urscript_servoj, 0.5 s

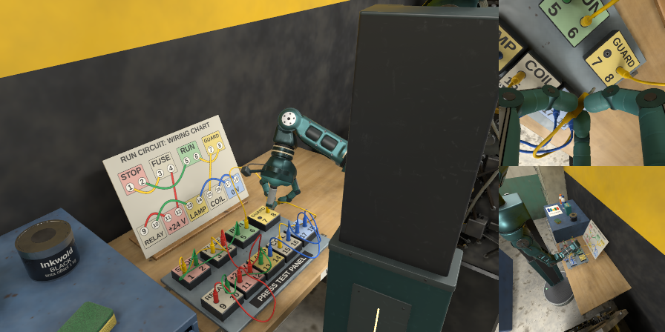R joints -87 8 103 39 -108 87, 37 356 125, 5 14 -99, 98 18 7, 10, tips 0 -14 136, 10 6 136, -12 7 136. Torso joints 820. Base. Camera -763 -89 757, 73 48 -48, 53 -85 -4
servoj([-1.5262, 0.1333, 1.7895, 0.6747, -1.8911, 1.5218])
rq_move(238)
set_thumb([0.000, -0.014, 0.136])
set_index([0.010, 0.006, 0.136])
set_middle([-0.012, 0.007, 0.136])
set_torso([0.820])
set_base([0.000, 0.000, 0.0000])

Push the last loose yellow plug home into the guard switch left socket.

servoj([-1.5230, 0.1313, 1.7921, 0.6764, -1.8905, 1.5190])
rq_move(255)
set_thumb([0.000, -0.009, 0.131])
set_index([0.010, 0.005, 0.135])
set_middle([-0.006, 0.000, 0.131])
